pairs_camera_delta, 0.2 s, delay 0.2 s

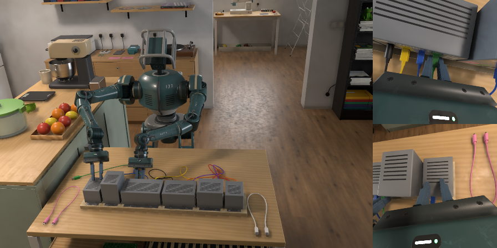R -417 250 1608, 9 97 -22, -100 8 -5, 25. L -223 282 1646, -3 99 -11, -99 -2 11, 13. Base. Camera 1020, -4 -90 -44

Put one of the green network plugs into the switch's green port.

R: position x=+1 y=+17 z=+9 rotation rx=+1.8 ry=+0.1 rz=-0.6 grip=-1 | L: position x=+0 y=+1 z=+2 rotation rx=-0.7 ry=+0.0 rz=+0.1 grip=+15 | base forward=+0 left=+0 turn_left=+0.0
